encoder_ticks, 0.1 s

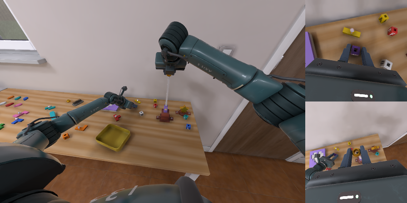R joints 93 0 -69 79 -134 93 62, 579 76 316, 70 8 -71, 13 -99 1, 26. L joints 44 50 -48 79 -114 42 -5, 631 317 20, 66 -28 -70, -39 -92 0, 33. Torso joints 297. Base. Head 16 38. Camera 112 24 498, 76 22 -61, 28 -96 0
3102,2050,1268,2945,525,3109,2749,26,2544,2612,1501,2945,750,2530,1987,33,297,0,0,2048,2230,2476

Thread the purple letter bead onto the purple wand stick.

3079,2060,1253,2964,510,3098,2763,23,2544,2613,1501,2945,750,2530,1987,21,297,0,0,2048,2230,2476
